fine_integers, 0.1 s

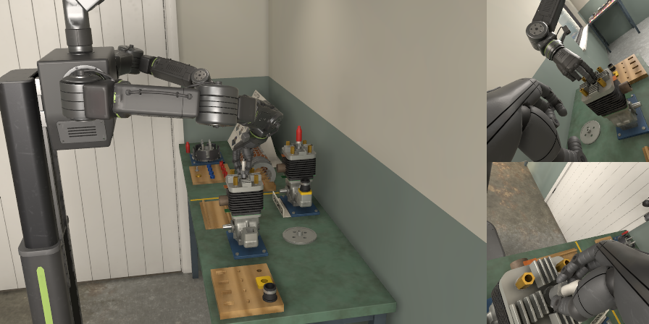R 481 4 242, 2 -6 -100, -51 86 -6, 14, tips 14 25 104, 20 51 105, 5 52 105, -9 36 47, -18 35 43. L 447 228 313, 12 -29 -95, -35 88 -31, 18, tips 14 -18 90, 14 -60 91, 5 -36 62, -8 -34 55, -18 -32 50. Base. Camera 230 -1392 776, 17 93 -34, 98 -18 -2
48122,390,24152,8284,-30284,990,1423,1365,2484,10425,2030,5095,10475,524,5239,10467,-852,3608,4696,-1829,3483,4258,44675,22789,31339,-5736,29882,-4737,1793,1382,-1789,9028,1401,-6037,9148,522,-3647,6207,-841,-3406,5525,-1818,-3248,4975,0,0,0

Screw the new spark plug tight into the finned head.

48123,490,24109,-771,-31161,2426,12,1341,4183,9814,1901,4487,10287,486,4533,10199,-908,3559,4658,-1771,3408,4313,44683,22771,31357,-5739,29882,-4725,1835,1379,-1782,9028,1412,-6006,9142,524,-3653,6165,-844,-3420,5527,-1743,-3267,5015,6,5,3
